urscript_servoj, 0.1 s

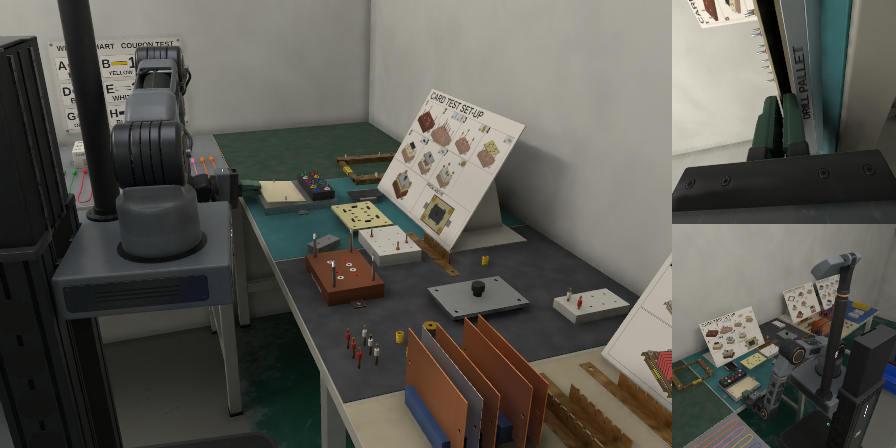R joints -90 65 98 -96 82 -106, 246 455 34, 99 14 -10, -10 0 -100, 4. Torso joints 523. Base. Camera 205 -999 557, 16 90 -40, 98 -17 -1
servoj([-1.5699, 1.1418, 1.7136, -1.6780, 1.4397, -1.8439])
rq_move(243)
set_torso([0.523])
set_base([0.000, 0.000, 0.0000])

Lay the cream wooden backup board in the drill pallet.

servoj([-1.5916, 1.1295, 1.7256, -1.6578, 1.4462, -1.8445])
rq_move(235)
set_base([0.000, 0.000, 0.0004])
